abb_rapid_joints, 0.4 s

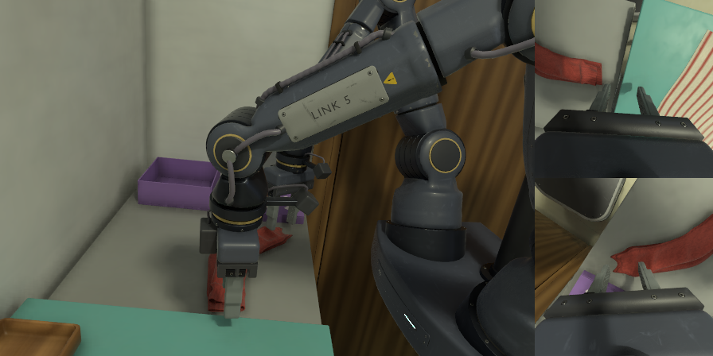R joints -1 19 3 127 -34 37 86, 359 -200 36, 5 3 -100, 82 57 6, 51. L joints -21 36 -9 94 -13 55 22, 484 106 83, -1 -7 -100, 0 100 -7, 48. Torso joints 427. Base. Camera 528 574 445, -15 -92 -37, -99 13 10
T_ROB_R: MoveAbsJ [-0.8,19.3,2.8,126.8,-33.6,36.6,85.6], vmax, fine, tool0;
T_ROB_R: g_MoveTo 50.8;
T_ROB_L: MoveAbsJ [-20.9,35.9,-8.7,94.0,-12.7,55.1,21.7], vmax, fine, tool0;
T_ROB_L: g_MoveTo 47.7;
Set_torso [426.7];
Set_base [0.0,0.0,0.0];

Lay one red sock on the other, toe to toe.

T_ROB_R: MoveAbsJ [-1.3,23.4,0.8,127.3,-36.7,32.2,88.0], vmax, fine, tool0;
T_ROB_R: g_MoveTo 33.8;
T_ROB_L: MoveAbsJ [-20.9,35.8,-8.7,94.0,-12.7,55.1,21.6], vmax, fine, tool0;
Set_base [0.1,0.0,0.0];
